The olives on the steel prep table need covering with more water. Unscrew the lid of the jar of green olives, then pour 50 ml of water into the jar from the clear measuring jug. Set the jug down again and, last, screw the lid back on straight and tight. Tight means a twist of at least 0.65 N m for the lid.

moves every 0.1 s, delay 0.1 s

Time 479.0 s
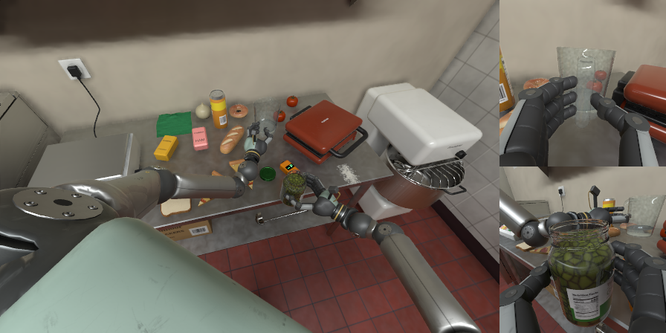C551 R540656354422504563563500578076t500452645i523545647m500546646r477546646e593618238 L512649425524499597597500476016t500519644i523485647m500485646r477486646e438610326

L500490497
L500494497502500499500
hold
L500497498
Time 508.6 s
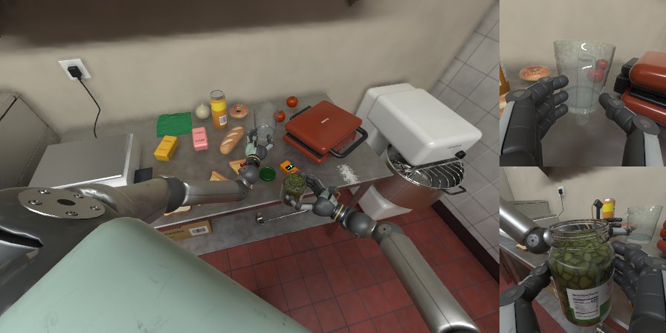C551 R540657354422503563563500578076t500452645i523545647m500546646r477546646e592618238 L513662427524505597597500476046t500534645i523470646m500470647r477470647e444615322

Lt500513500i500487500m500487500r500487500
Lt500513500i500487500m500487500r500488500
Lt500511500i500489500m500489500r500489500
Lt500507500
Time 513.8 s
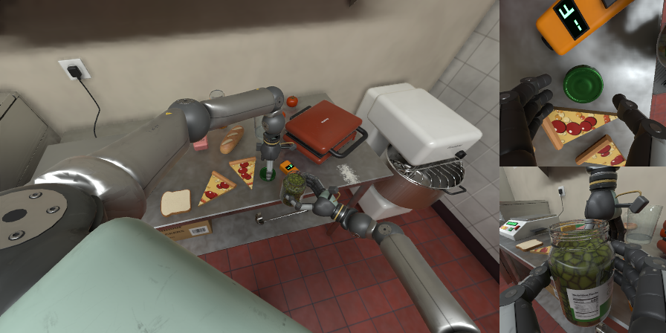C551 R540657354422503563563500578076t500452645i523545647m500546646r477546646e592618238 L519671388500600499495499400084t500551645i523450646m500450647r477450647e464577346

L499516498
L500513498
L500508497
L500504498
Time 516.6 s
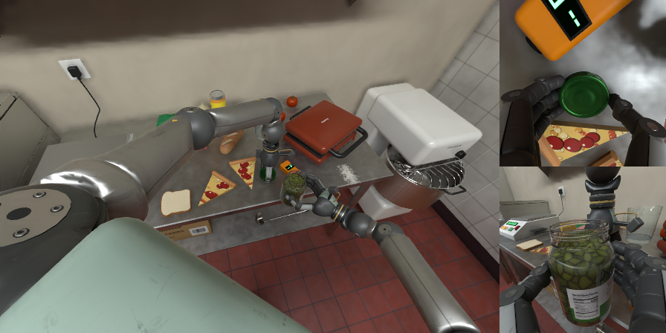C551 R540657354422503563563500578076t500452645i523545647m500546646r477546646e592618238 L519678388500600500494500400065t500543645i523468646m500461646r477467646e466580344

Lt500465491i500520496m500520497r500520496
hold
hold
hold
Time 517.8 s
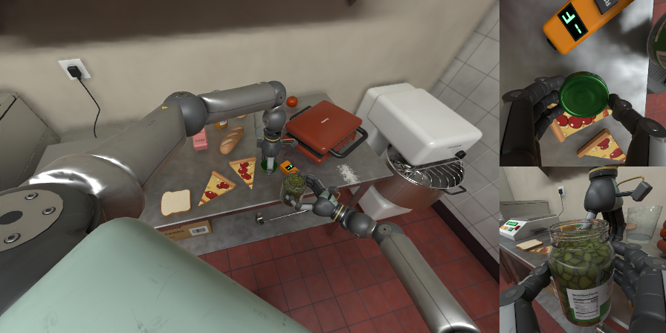C551 R540657354422503563563500578076t500452645i523545647m500546646r477546646e592618238 L520659388500600500494500400064t500542645i523468647m500461646r477468647e461569348

L503451499e503461506
R498496501500501500500 L503456499e506463504
R495496505500503500500 L502463499e507469502
R490497511501505500500 L501473499e507477501
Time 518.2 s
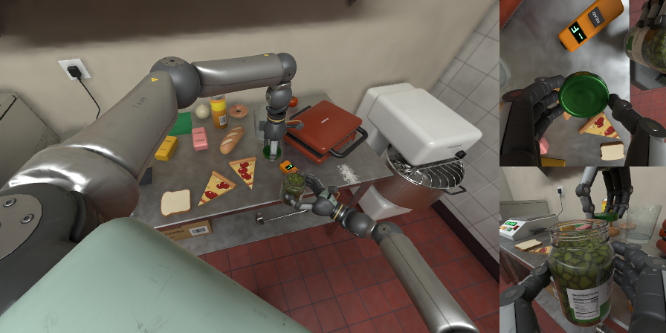C551 R539657355423504564564500577076t500452645i523545647m500546646r477546646e592618238 L521642388500600500494500400064t500542645i523468647m500461646r477468647e460556351

R486498516501508500500 L500483498e506487499
R482497523501510500500 Le506494500
R479500526500512500500 L499498498
R479498530500513501500
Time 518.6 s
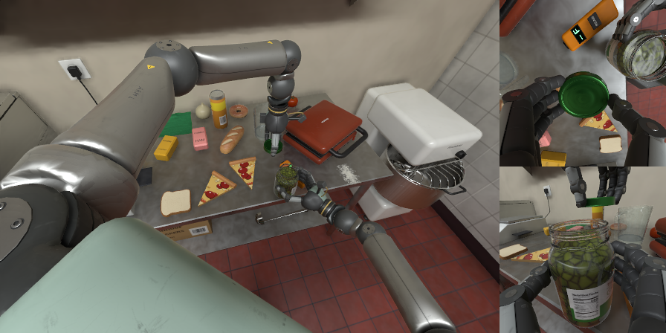C551 R532657366434503575575500566076t500452645i523545647m500546646r477546646e582623240 L522636388500600500494500400064t500542645i523468647m500461646r477468647e461548351

R480499529500513501500
R482498530501514500500
R483498529501513500500
R486498525500511500500
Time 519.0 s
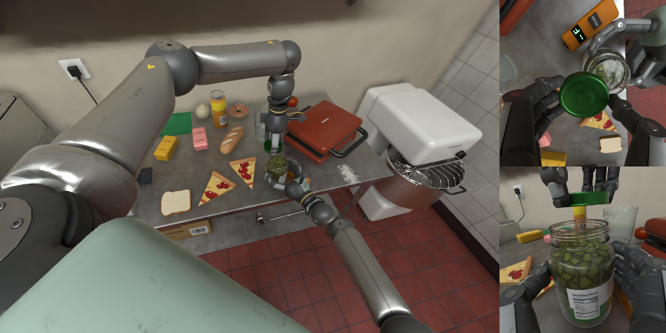C551 R525659380449503586586500551076t500452645i523545647m500546646r477546646e567624246 L522636388500600500494500400064t500542645i523468647m500461646r477468647e461548351

R490499519500508500500
R494502510500505500500 L500500498
R497504503 L500502497
R500504499 L500506497e506499499
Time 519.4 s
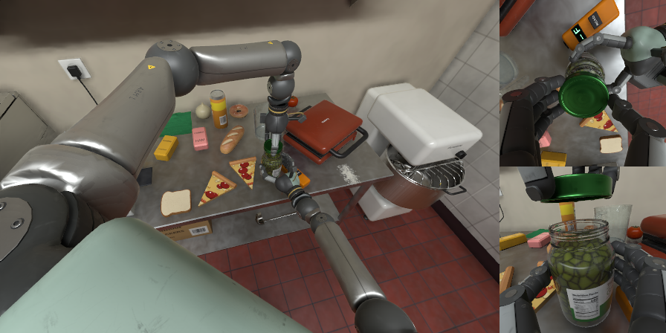C551 R522662386457503590590500543076t500452645i523545647m500546646r477546646e560622252 L522637388500600500494500400064t500542645i523468647m500461646r477468647e461549350

R500501498501500500500 L500510497e506500500
R499498498 L501511498e508502500
L500512497e507504499
L500508498
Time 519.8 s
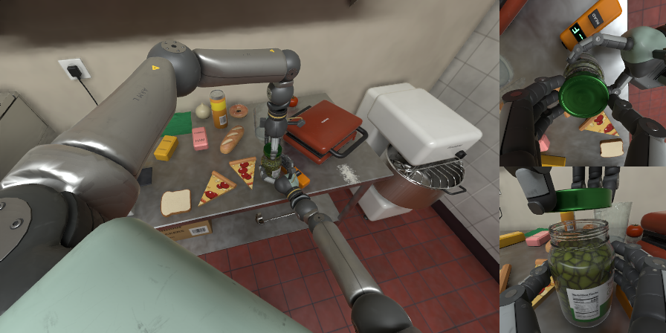C551 R522663387457503590590500543076t500452645i523545647m500546646r477546646e559621253 L522642388500600500494500400064t500542645i523468647m500461646r477468647e462549350

L499505498
L500500498
hold
hold
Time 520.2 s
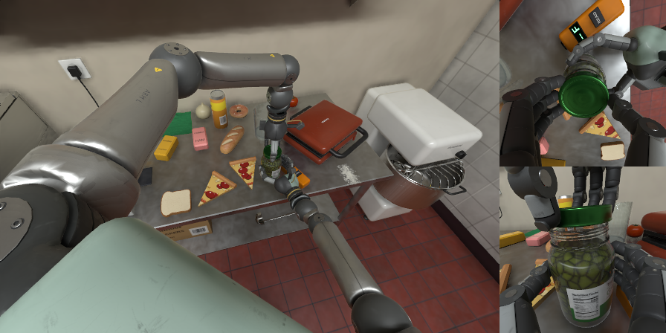C551 R522663387457503590590500543076t500452645i523545647m500546646r477546646e559621253 L522644388500600500494500400064t500542645i523468647m500461646r477468647e463549350

hold
L500500498
L500502498
L500504498
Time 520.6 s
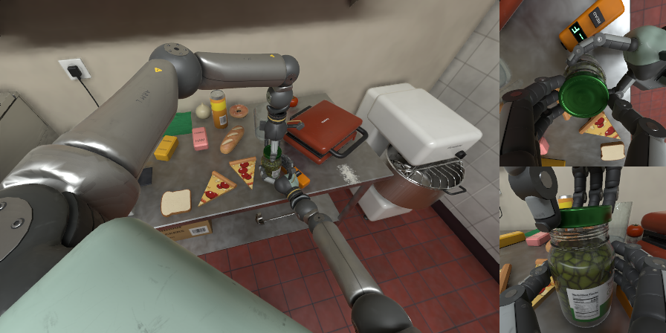C551 R522663387457503590590500543076t500452645i523545647m500546646r477546646e559621253 L522644388500600500494500400064t500542645i523468647m500461646r477468647e463549350

L500504498
R500495498 L500498498
hold
hold
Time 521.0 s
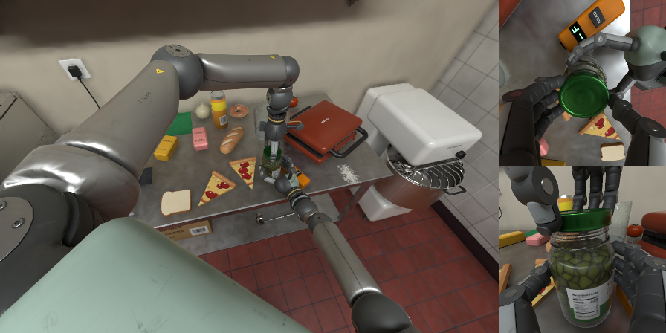C551 R522663387457503590590500543076t500452645i523545647m500546646r477546646e559621253 L522645389500600500494500400064t500542645i523468647m500461646r477468647e463550350

hold
hold
hold
hold
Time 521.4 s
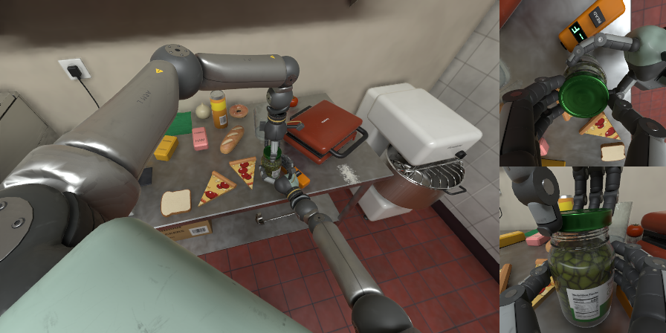C551 R522663387457503590590500543076t500452645i523545647m500546646r477546646e559621253 L522645388500600500494500400064t500542645i523468647m500461646r477468647e463550350

hold
hold
hold
hold
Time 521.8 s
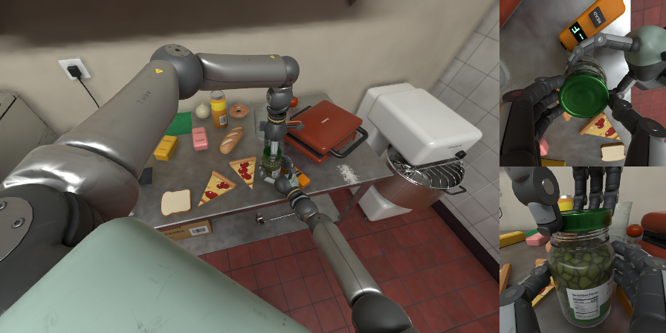C551 R522663387457503590590500543076t500452645i523545647m500546646r477546646e559621253 L522645388500600500494500400064t500542645i523468647m500461646r477468647e463550350

hold
hold
hold
hold
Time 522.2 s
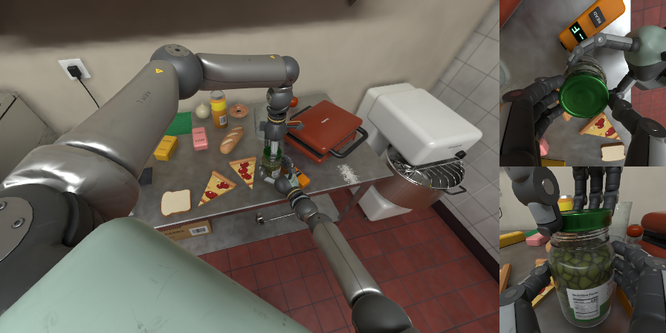C551 R522663387457503590590500543076t500452645i523545647m500546646r477546646e559621253 L522645388500600500494500400064t500542645i523468647m500461646r477468647e463550350

hold
L500500497
hold
L500500497
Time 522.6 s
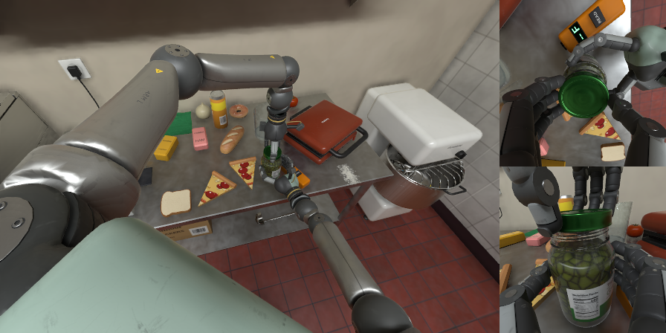C551 R522663387457503590590500543076t500452645i523545647m500546646r477546646e559621253 L522645388500600500494500400064t500542645i523468647m500461646r477468647e463550350

hold
hold
hold
L500501497
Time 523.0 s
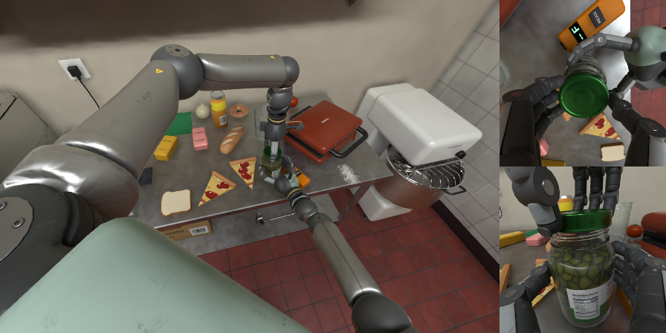C551 R522663387457503590590500543076t500452645i523545647m500546646r477546646e559621253 L522645388500600500494500400064t500542644i523468647m500461646r477468647e463550350

hold
L500500497
hold
hold
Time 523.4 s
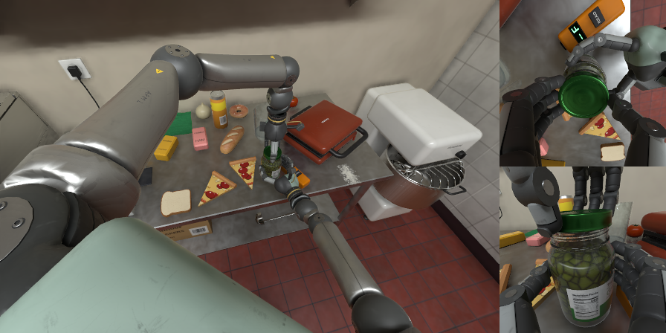C551 R522663387457503590590500543076t500452645i523545647m500546646r477546646e559621253 L522645388500600500494500400064t500542644i523468647m500461646r477468647e463550350

R501496498 Li500520494r500520495
hold
hold
hold
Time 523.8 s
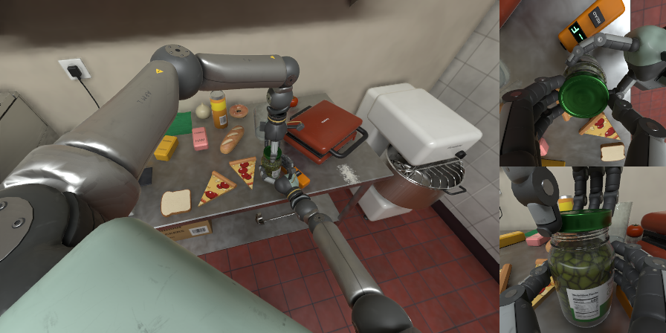C551 R522663387457503590590500543076t500452645i523545647m500546646r477546646e559621253 L522645388500600500494500400064t500542645i523468646m500461646r477468647e463550350

hold
hold
hold
L500501497
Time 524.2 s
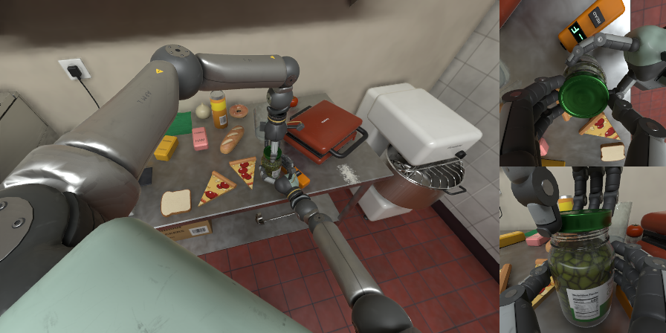C551 R522663387457503590590500543076t500452645i523545647m500546646r477546646e559621253 L522645388500600500494500400064t500542645i523468646m500461646r477468647e463550350

L500500498
R500496498 L500499498
L500499497
hold
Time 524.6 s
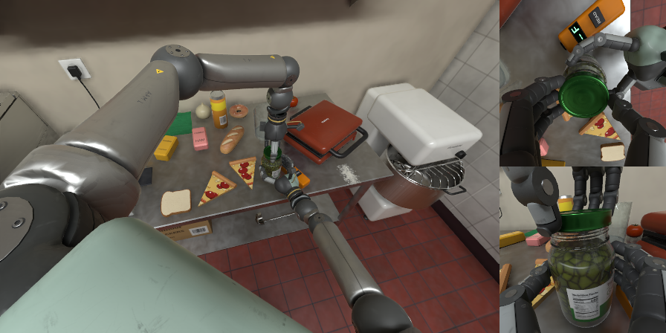C551 R522663387457503590590500543076t500452645i523545647m500546646r477546646e559621253 L522645388500600500494500400064t500542645i523468646m500461646r477468647e463550350

L499497497
L499497498
hold
L501500498
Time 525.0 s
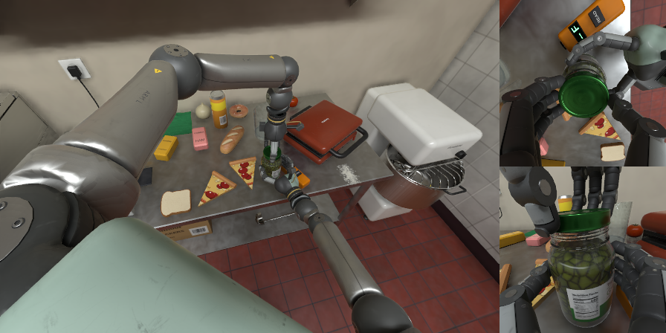C551 R522663387457503590590500543076t500452645i523545647m500546646r477546646e559621253 L522645388500600500494500400064t500542645i523468646m500461646r477468647e463550350

L501501498
L500501497
L499500497
L499500498501499500500
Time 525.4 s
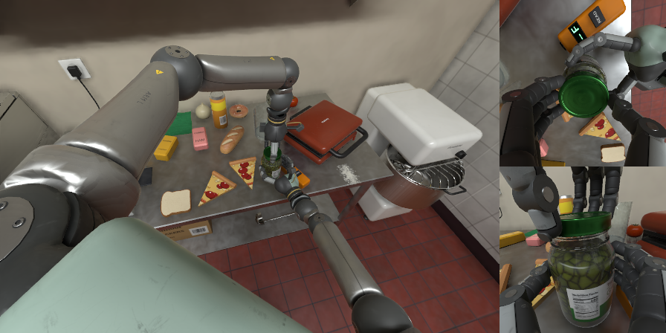C551 R522663387457503590590500543076t500452645i523545647m500546646r477546646e559621253 L522646388500600500494500400064t500542645i523468646m500461646r477468647e463551350

L500501498
L500501497502500499500
L500501497i500521495r500517496
L500500497502500499500
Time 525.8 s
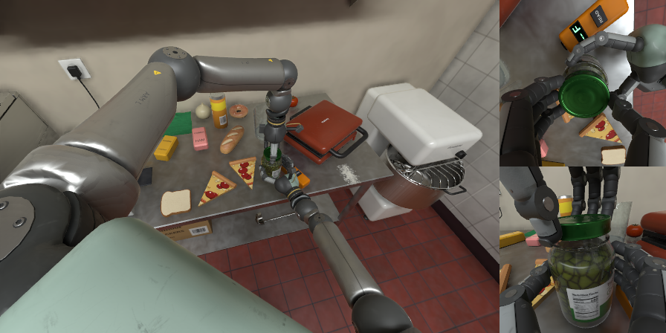C551 R522663387457503590590500543076t500452645i523545647m500546646r477546646e559621253 L522647388501600502494502400064t500542645i523468646m500461646r477470646e461551351

L500501497503500499500
L500502498503500500500
L500502498503500501500
hold
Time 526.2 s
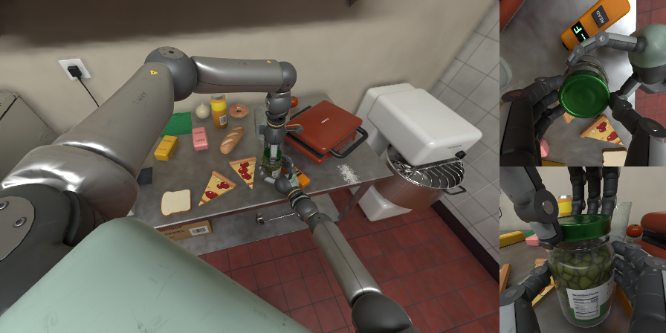C551 R522663387457503590590500543076t500452645i523545647m500546646r477546646e559621254 L522647388501600506495506400064t500542644i523468646m500461646r477470646e460551351

L500501498500500500500
L500501499497500500500
L500501499496500501500
L500498497502500500500
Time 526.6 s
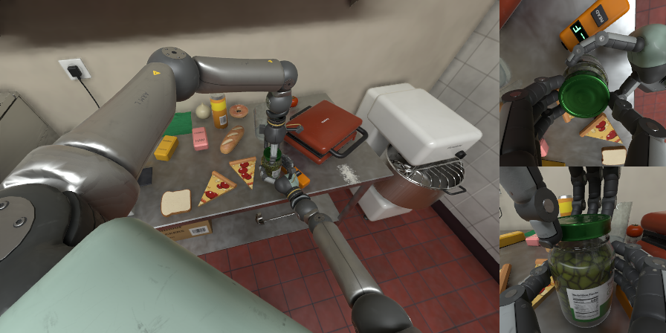C551 R522663387457503590590500543076t500452645i523545647m500546646r477546646e559621253 L522647388500600502495502400064t500542644i523468646m500461646r477470646e462551351

hold
hold
hold
hold
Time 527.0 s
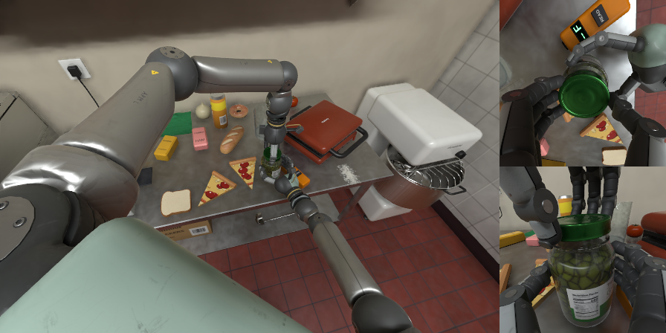C551 R522663387457503590590500543076t500452645i523545647m500546646r477546646e559621253 L522647388500600505495505400064t500542644i523468646m500461646r477470646e461551351

L501499498
L500499498499500500500
L500500499498500500500
L500500499497500500500
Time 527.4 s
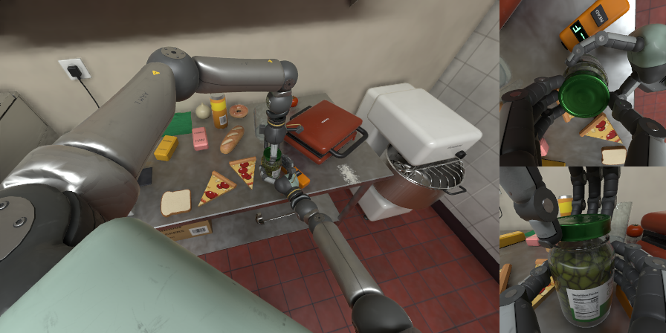C551 R522663387457503590590500543076t500452645i523545647m500546646r477546646e559621253 L522647388500600503495503400064t500542644i523468646m500461646r477470646e462551351

L500500498498505500500
L500500498499513500500
L501500498499523500500
L501500498500533500500
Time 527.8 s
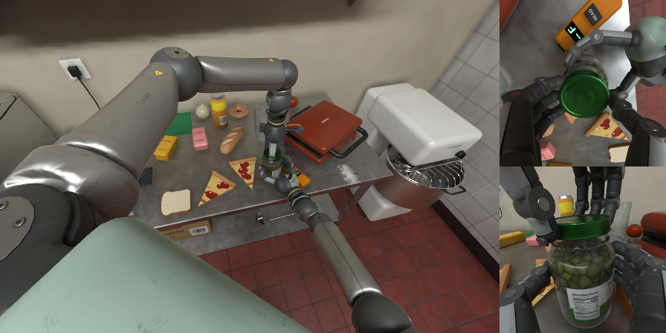C551 R522663387457503590590500543076t500452645i523545647m500546646r477546646e559621253 L522647389500600501476501403064t500542644i523468646m500461646r477470646e463551351

L501500497500541500500
L500499497499545500500
L500499497499545501500
L501499497499546501500
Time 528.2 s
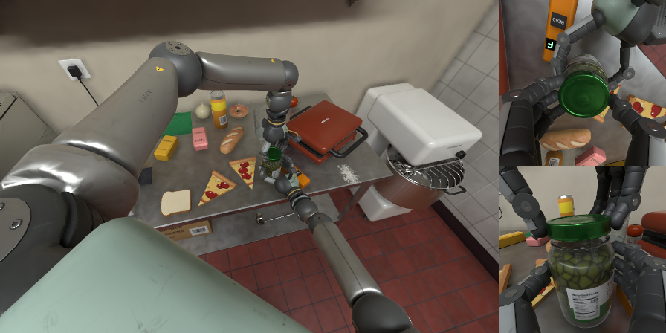C551 R522663387457503590590500543076t500452645i523545647m500546646r477546646e559621253 L522647388501600501428501431064t500542645i523468646m500461646r477470646e463549350

L501499497499545501500
L500500497500544500500
L500500497500545501500
L499499497500545501500
